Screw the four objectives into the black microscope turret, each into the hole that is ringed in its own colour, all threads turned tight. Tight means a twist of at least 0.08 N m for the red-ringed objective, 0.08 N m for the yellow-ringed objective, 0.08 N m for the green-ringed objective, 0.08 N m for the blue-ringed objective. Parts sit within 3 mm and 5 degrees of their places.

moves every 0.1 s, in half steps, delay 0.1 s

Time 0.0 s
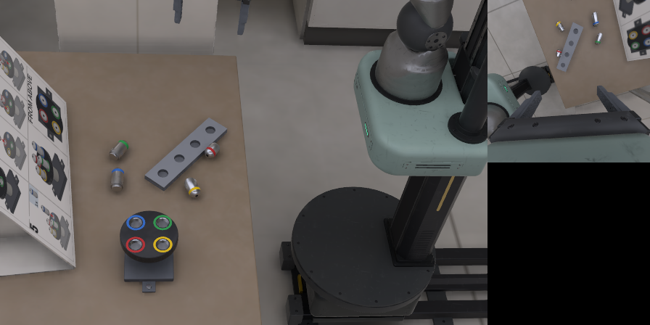C549 R513750551498600495401499516110e600676576

hold
R500494500
R500482500e500482500
R500468500e500464500
R500456500e500456500
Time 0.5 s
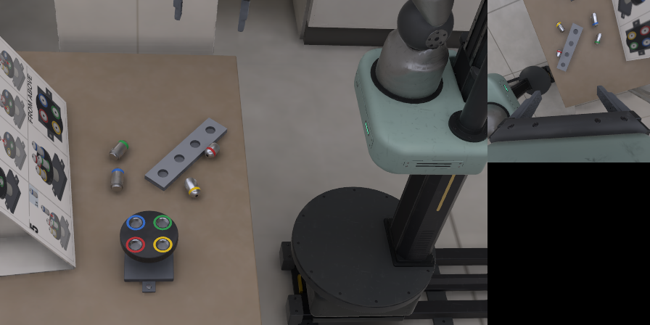C549 R513746551498600495401499516110e600672576

R500448500e502458501
R500452500e500460500
R500460500e500460500
R500460500e500460500
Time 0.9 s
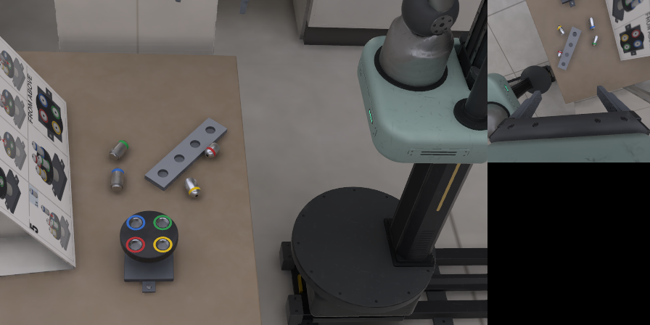C549 R513736551498600495401499516110e601663576

R500462500e500460500
R500468500e498460499
R501482498e498470499
hold
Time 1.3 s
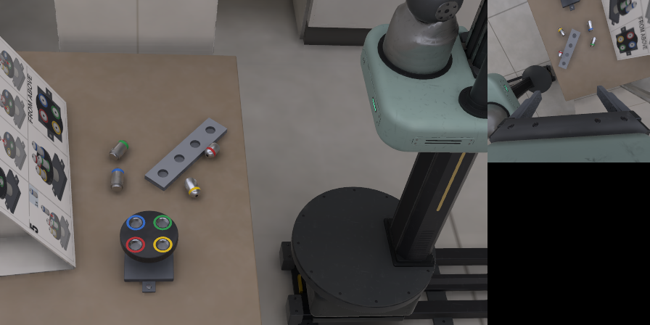C549 R513729551498600495401499516110e600654576

hold
hold
hold
R500502500500500500460
R501512496502504501460
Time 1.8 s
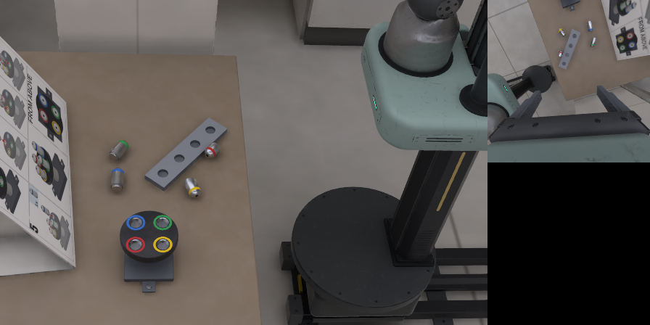C549 R513729551498600495401499516110e600654576

R501528490503508503460
R503556478505514504472
R506580470507520504500
R506594464511524506500
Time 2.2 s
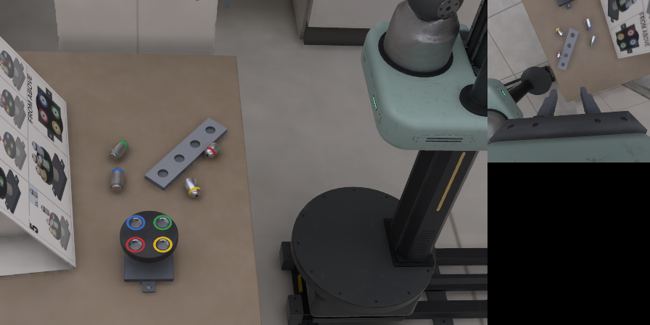C549 R513738547496600498403496524042e598655574

R506600462513526506500
R507604458516528503500
R507602458520528498500
R507600458525528494500
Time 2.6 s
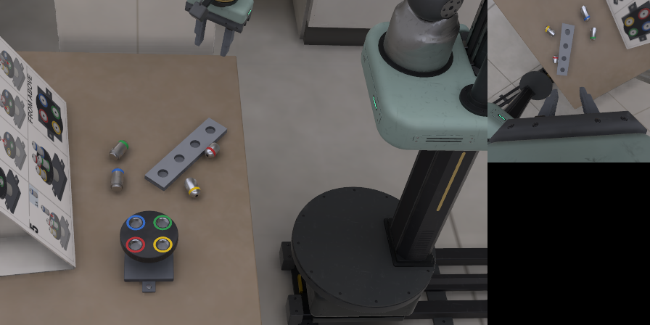C549 R515761538494599510410490543042e589661563

R506598456529530489500
R507598454537530485500
R507596458540528482500e440604381
R507592466539524483500e462614374
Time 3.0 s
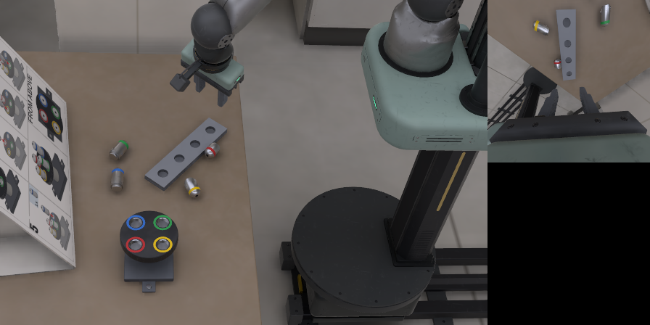C549 R516783529509594534420486559042e575679541

R504584474533520488500e478614388
R502562486521512492500e490590421
R501538496512506496500e499556453
R502516501e501524479
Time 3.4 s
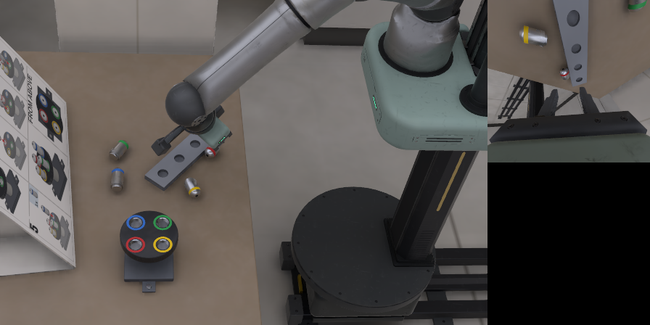C549 R517799524522583551427479565042e572698523

R500506500
R497500501500500500500
hold
R500500500
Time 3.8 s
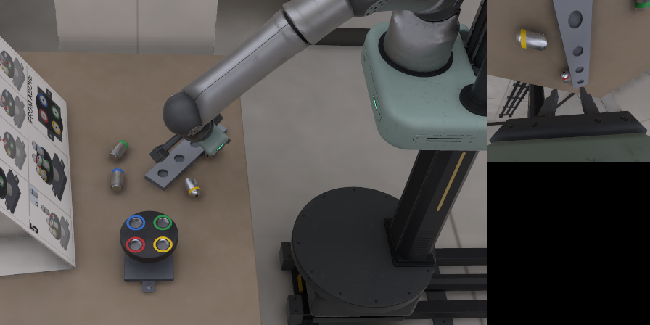C549 R517800524523582552427479565042e572699522

hold
R500500500500500500493
R500506500505498497500
R502512501508496494500e503528478
R505524504516492490500e503548465
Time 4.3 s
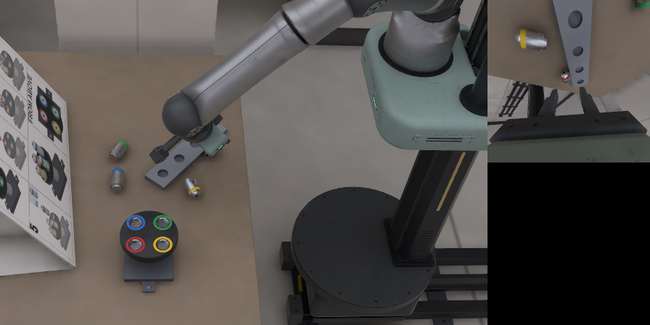C549 R517801524524580554426478564042e572702520

R507534504521490486500e496562467
R505540510519492487500e489560477
R506540515511494491500
R506532515506496496500
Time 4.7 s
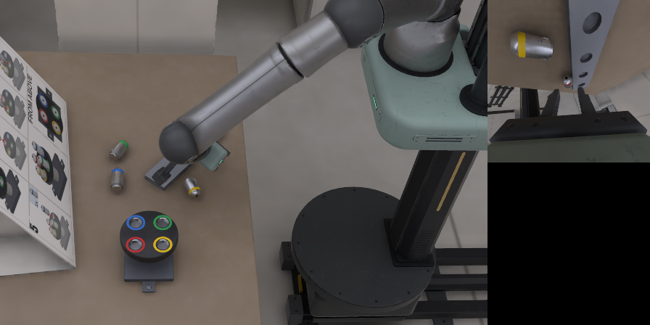C549 R518808526527570566421477557035e570714515

R503522509
R501512504
hold
hold
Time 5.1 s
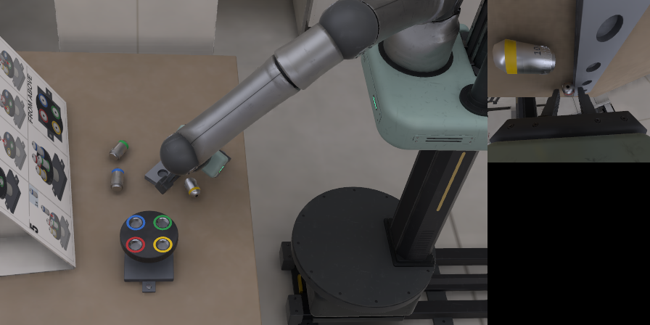C549 R519812528527569567420477555035e570716514

hold
R499502502
hold
R500502500
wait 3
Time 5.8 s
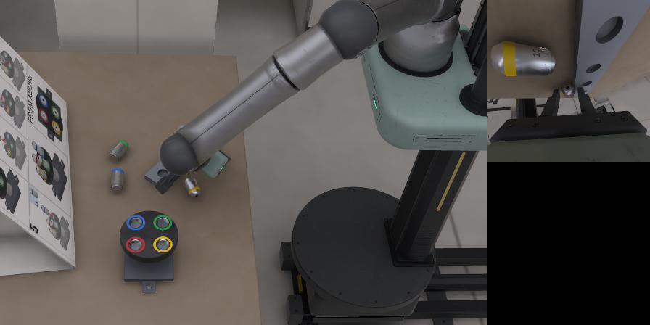C549 R519813528527569567420477555035e570716514

R500502500500500500479
hold
R500502500
hold
R500496500
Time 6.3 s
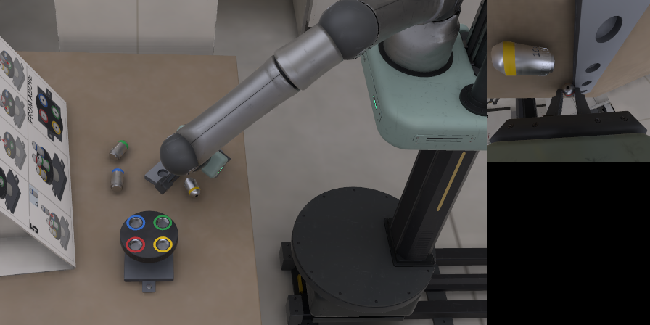C549 R519812528527569567420477555023e570716514

R500482500
R500456500
R500426500498500499500
R498422487486484491500
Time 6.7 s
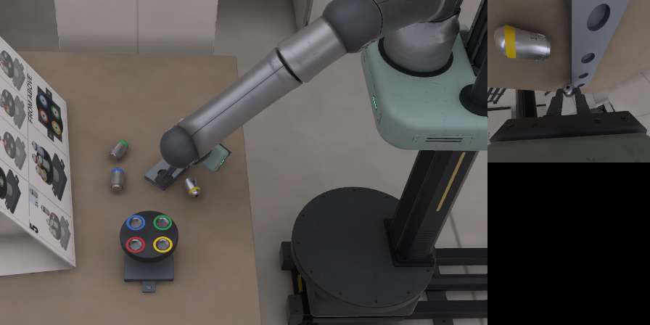C549 R519803528527570567420478555023e572709515

R496440467464456482500
R494460454451436477500
R495472452448430479500
R493480449451426482500
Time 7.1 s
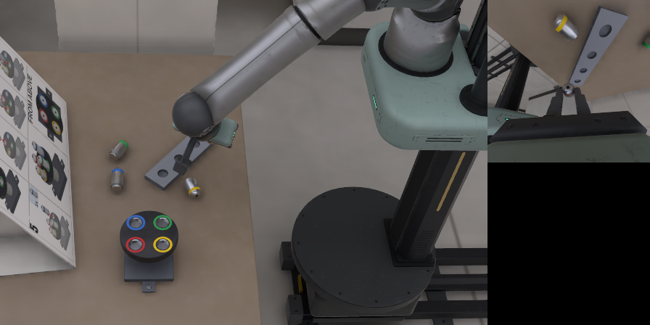C549 R518793519513586550402504519023e576691524

R493482449453422489500
R495484450458418494500
R495484450462416500500
R493486449468416506500
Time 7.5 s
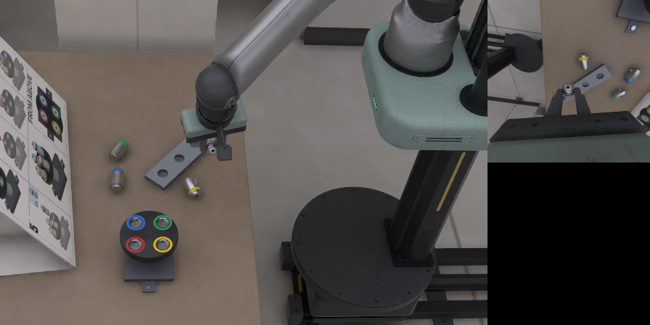C549 R517790508495597522410505456023e579679536

R493486449473414512500
R494488448480412517500
R494490448489412522500
R495490446496412524500
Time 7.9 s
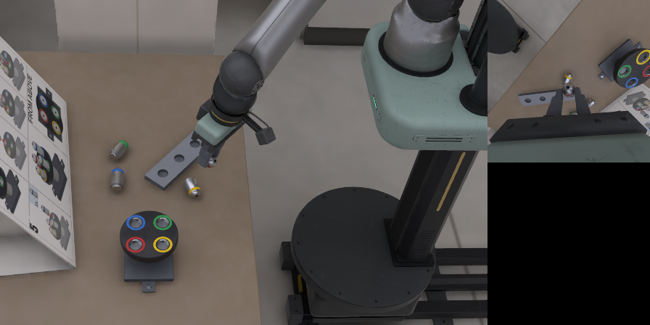C549 R515787497476597497458487410023e582672544

R495490446504412527500
R495492446513414530500
R495494444522418530500
R493494443528420530500e503512478
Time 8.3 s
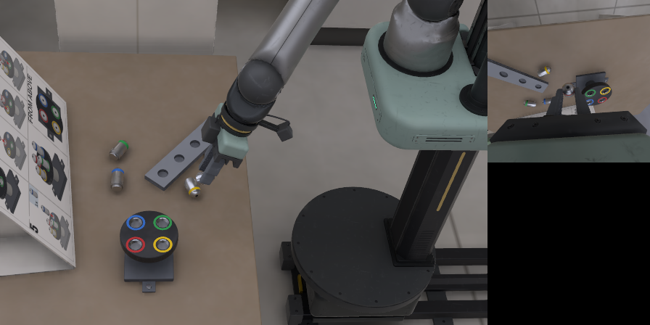C549 R514785484462591486524495403023e583672542

R493494445535422528500
R493496445542424526500
R493498443549426524500
R493498445554430522500
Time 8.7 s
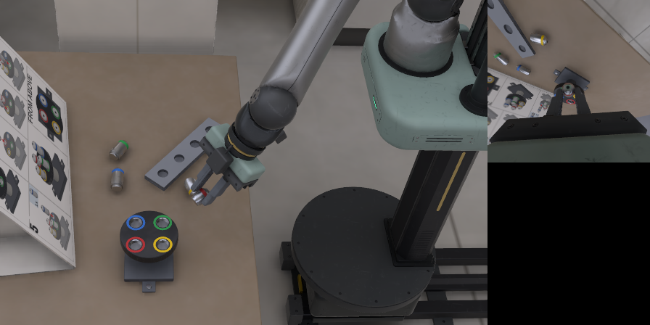C549 R512784472452587488572531437023e582677536

R495500446557434519500
R495500446563436514500
R492502447566438509500
R492502449568438505500
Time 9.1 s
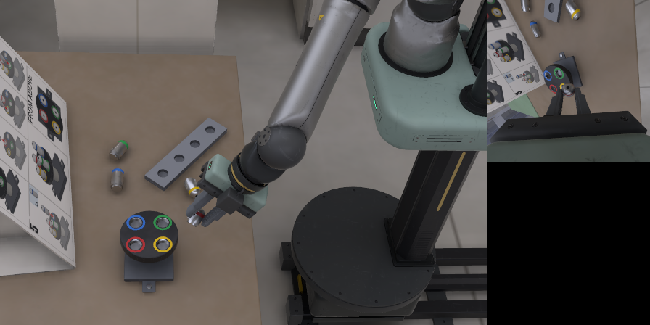C549 R511784460446584503584554499023e579688526

R491504451568440504500
R490504453570440500500
R485504455571440496500
R481506462568444493500
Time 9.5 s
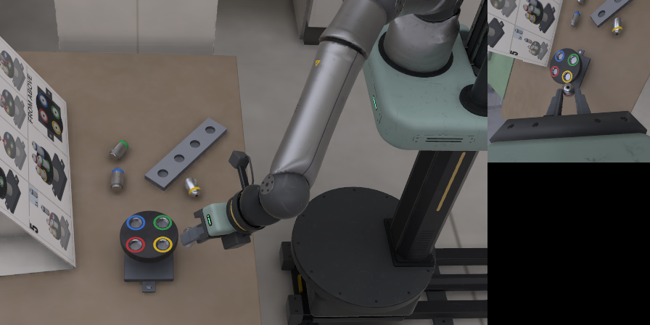C549 R508785449441578521570537561023e577705514

R475508473564450492500
R473508487553462492500
R470508503535474495500
R479506508518486497500
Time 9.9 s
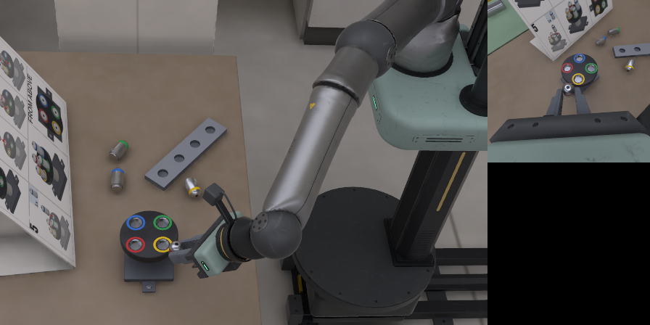C549 R503787446438571533549503587023e577723506

R489502507
hold
R500500500500500500500
hold
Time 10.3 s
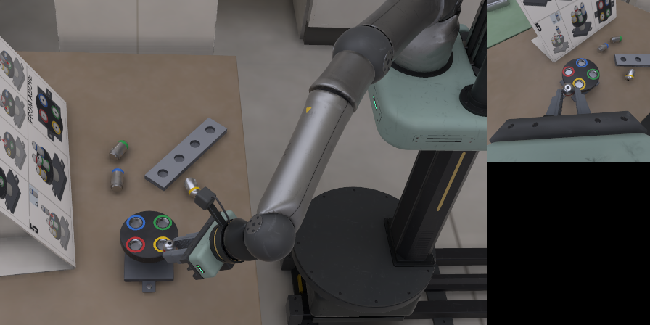C549 R501787447437571533547500588023e577723506

hold
hold
R493500502
R485502508
R472504516
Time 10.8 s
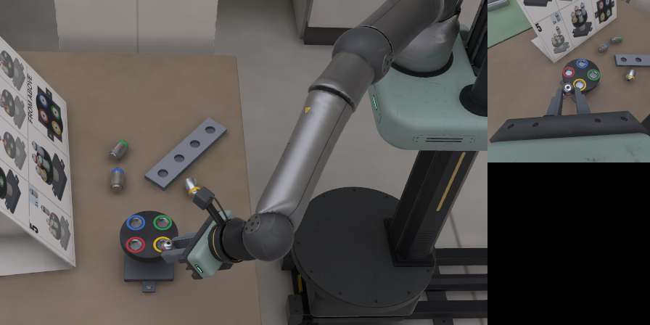C549 R500788448438571533547500588023e576724507

R461506523
R451508526
R449510527
R459516522
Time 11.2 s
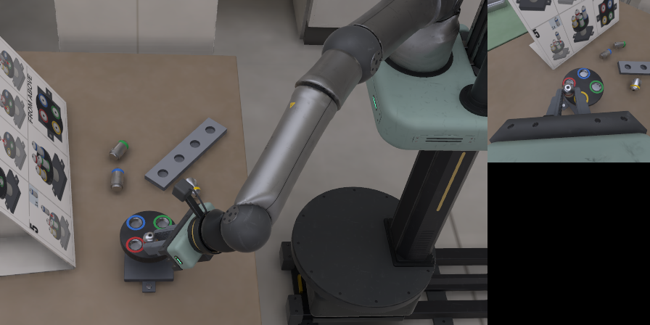C549 R490790453438571533547500588023e571726509

R471522518
R485522508
R495514503
R500510500
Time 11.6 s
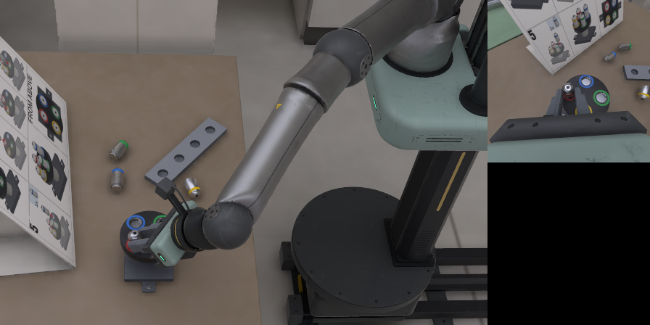C549 R486794456438571533547500588023e569729510

R500508500
hold
hold
R500500500
hold
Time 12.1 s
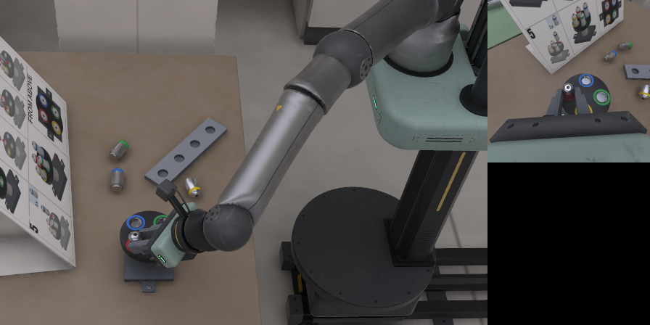C549 R486794456437571533547500588023e569729510

hold
hold
R498500499500500500510
hold
hold
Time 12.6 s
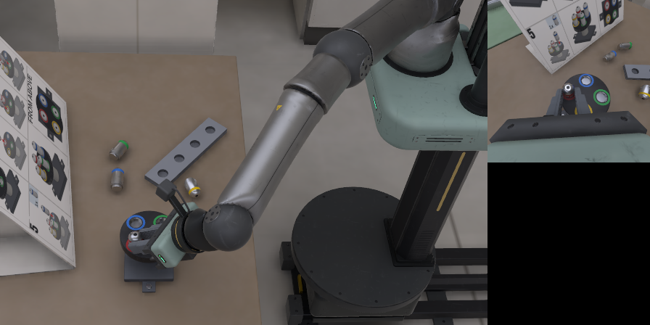C549 R486794456437571533547500588033e569730510

hold
R500502500499496497500
R500504500496488492500
R497502501491476482500
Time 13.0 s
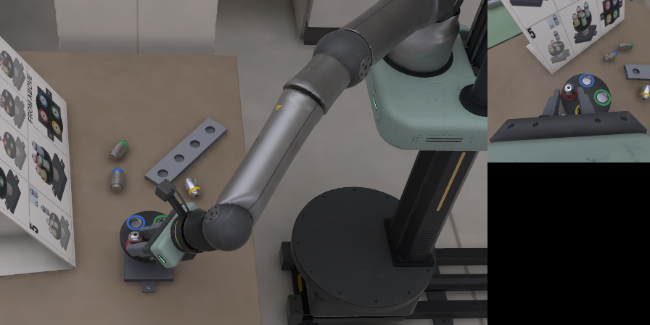C549 R486795456438572531545500589033e568726512

R497500501485458470500
R499498502484442459500
R501496503487434449500
R498494499492430447500
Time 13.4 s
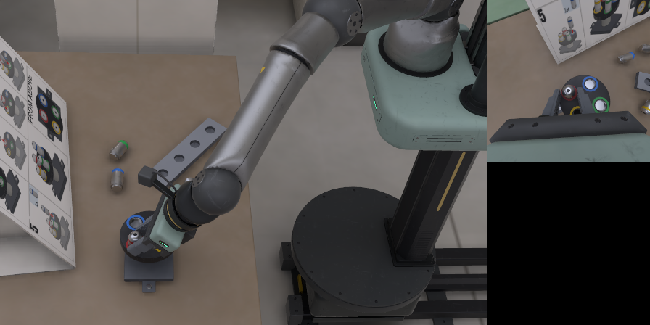C549 R486795456452587504512502599033e558713528

R496494499500432449500
R496496499506442458500
R498500499507458471500
R501502503505476485500
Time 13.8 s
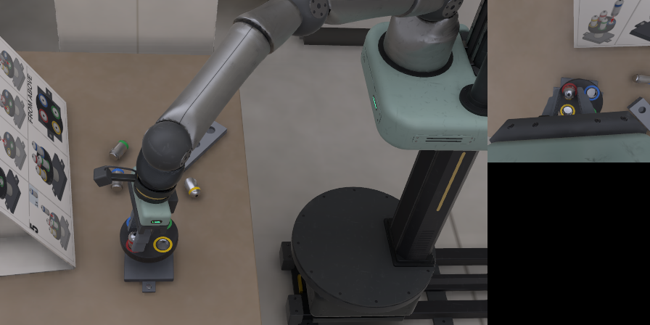C549 R485793456486599491468504595033e551727529

R502500501503490492500
hold
hold
hold
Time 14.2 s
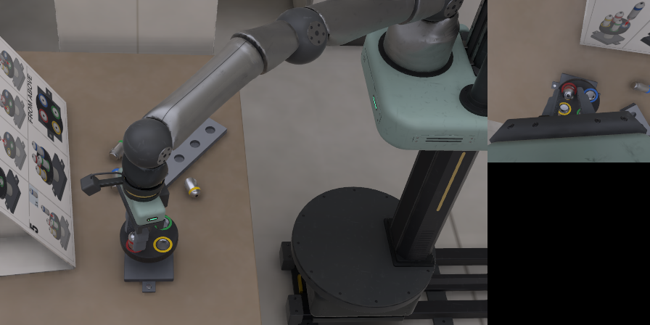C549 R485794456491599492461504592033e552732527

hold
R500500500498526499484
R500500500495554496500
R500500500492578493500
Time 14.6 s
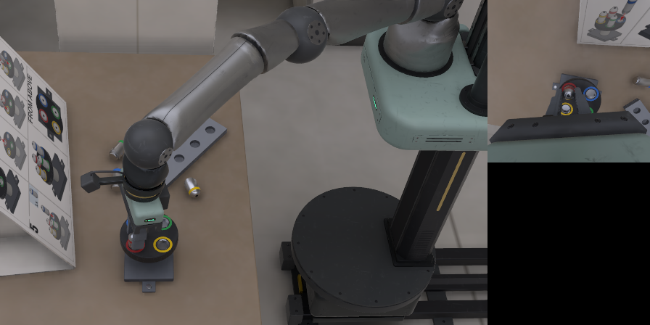C549 R485794456491599492480506598023e552731527

R500500500490598492500
R500502500490606492500
R502502501490608491504
R502502501489608490500
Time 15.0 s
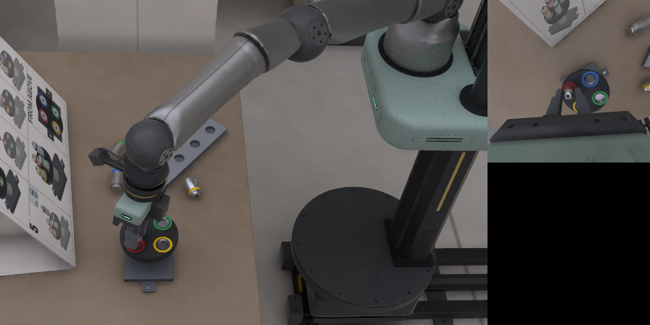C549 R485794456491599493555511583024e553731526

R502502501488606492500
R500502500490606492500
R500502500490608491500
R500502500490608491500
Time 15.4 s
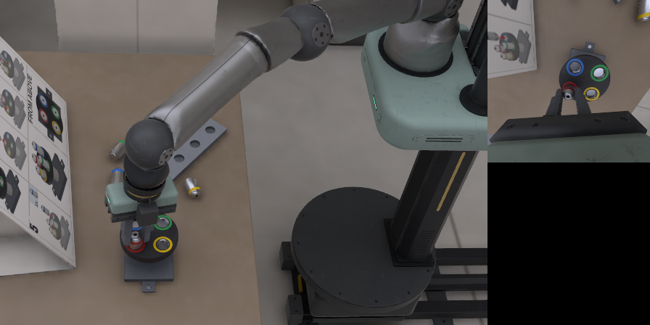C549 R485794456491599492598510515024e553730526

R502502501490608491500
R500502500490608491500
R500502500490608491500
R500502500490606491500
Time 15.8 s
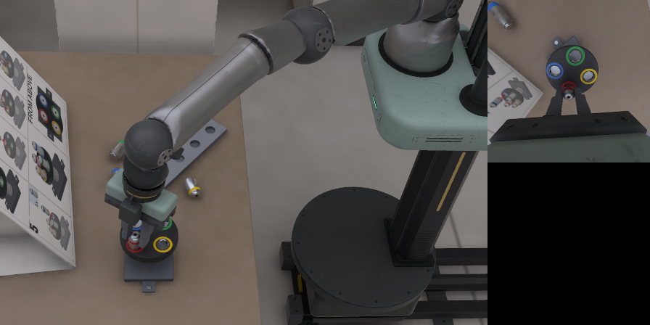C549 R485794456491599493578502438023e554730524

R500502500488608492500e494492506
R500502500488608492500
R500502500489608490500
R500502500489608490500
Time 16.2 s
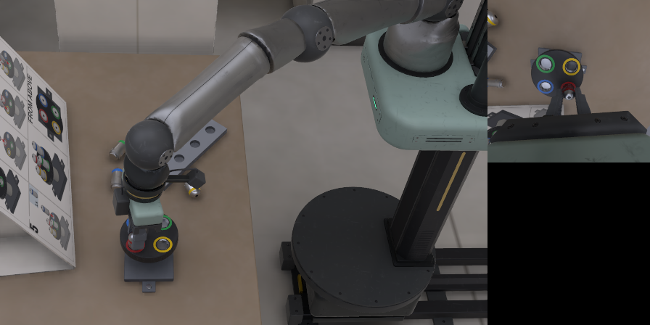C549 R485794456491599493508493401023e554730525

R500502500489608490500
R500500500488606492500
R500500500490608492500
R499502502488608492500
